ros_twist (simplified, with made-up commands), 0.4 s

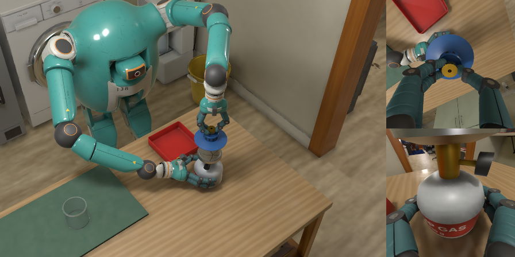R 587 69 45, 31 91 -27, 95 -32 1, 101, tips 0 -59 146, 12 58 147, -12 59 147. L 590 75 265, 0 0 -100, 52 85 0, 16, tips 0 17 145, 12 -15 146, -12 -16 147. Base. Camera 1521 -653 1469, -57 40 -71, 55 84 3

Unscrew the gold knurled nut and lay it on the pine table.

right_twist: {linear: {x: 0.000, y: 0.000, z: 0.000}, angular: {x: 0.00, y: 0.00, z: 0.00}}
right_gripper: {position: 0.086}
right_thumb: {thumb_x: 0.000, thumb_y: 0.000, thumb_z: 0.000}
right_index: {index_x: 0.000, index_y: 0.000, index_z: 0.000}
right_middle: {middle_x: 0.000, middle_y: 0.000, middle_z: 0.000}
left_twist: {linear: {x: -0.002, y: -0.001, z: 0.000}, angular: {x: 0.00, y: -0.01, z: 2.05}}
left_gripper: {position: 0.002}
left_thumb: {thumb_x: 0.000, thumb_y: 0.023, thumb_z: 0.012}
left_index: {index_x: 0.000, index_y: -0.016, index_z: 0.008}
left_middle: {middle_x: 0.000, middle_y: -0.020, middle_z: 0.008}
cmd_vel: {linear: {x: 0.000, y: 0.000}, angular: {z: 0.000}}
